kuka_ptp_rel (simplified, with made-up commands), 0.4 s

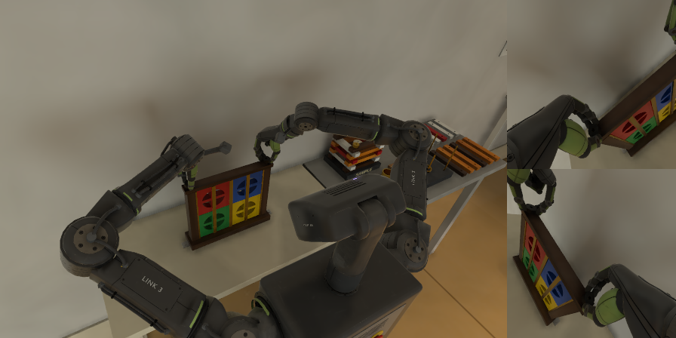R joints 122 44 -103 101 94 -63 35, 518 -137 1042, 1 0 -100, 91 42 1, 17, tips 14 31 124, 24 64 125, 6 62 125, -10 41 57, -21 40 52. L joints 125 39 -106 102 87 -70 58, 519 128 1043, 0 0 -100, -99 13 0, 17, tips 16 -29 124, 24 -61 126, 6 -62 125, -9 -41 58, -21 -40 52. Torso joints 319. Base. Camera -190 346 1736, 64 -40 -66, -49 -87 5

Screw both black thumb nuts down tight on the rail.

R: PTP_REL {A1 5.95, A2 -11.52, A3 -6.74, A4 -0.27, A5 -7.19, A6 -16.90, A7 46.33}
R: GRIP(2.2)
R: SET_ring({ring_x -0.9, ring_y 1.7, ring_z -1.1})
L: PTP_REL {A1 -10.79, A2 4.10, A3 10.94, A4 -10.38, A5 20.82, A6 4.00, A7 -56.19}
L: GRIP(2.1)
L: SET_ring({ring_x -0.6, ring_y -2.0, ring_z -1.8})
L: SET_little({little_x -0.4, little_y -1.1, little_z -1.2})
